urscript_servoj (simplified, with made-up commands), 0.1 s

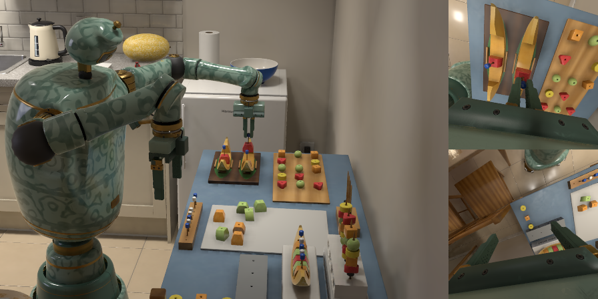R joints 136 61 -105 102 157 -130 87, 454 -344 1130, 0 0 -100, 0 100 0, 110. L joints 104 80 -98 90 123 -105 -38, 449 527 942, 0 1 -100, 99 17 0, 11. Torso joints 286. Base. Camera 901 -1559 1721, -23 90 -37, 97 25 1
right: servoj([2.3762, 1.0731, -1.8384, 1.7744, 2.7400, -2.2628, 1.5168])
right: rq_move(0)
left: servoj([1.8116, 1.4017, -1.7022, 1.5704, 2.1535, -1.8304, -0.6587])
left: rq_move(230)
set_torso([0.286])
set_base([0.000, 0.000, 0.0000])

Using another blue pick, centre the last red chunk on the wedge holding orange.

left: servoj([1.7747, 1.3998, -1.7486, 1.5546, 2.0984, -1.7151, -0.7209])
left: rq_move(237)
